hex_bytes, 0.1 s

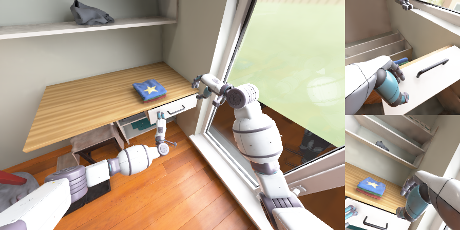R 137 372 545, -35 80 49, -28 -59 75, 40, tips 21 28 153, 30 89 154, 6 88 154. L -87 652 596, -13 34 93, 4 94 -34, 41, tips 21 -27 153, 30 -88 154, 6 -89 155. Base. Head 0 46. Camera 1353, 0 72 69, 100 0 0

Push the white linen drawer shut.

800800800800800800A8B8008008008008008008008008007F47F481F800800800A60800800800800800800800800800800800800800800
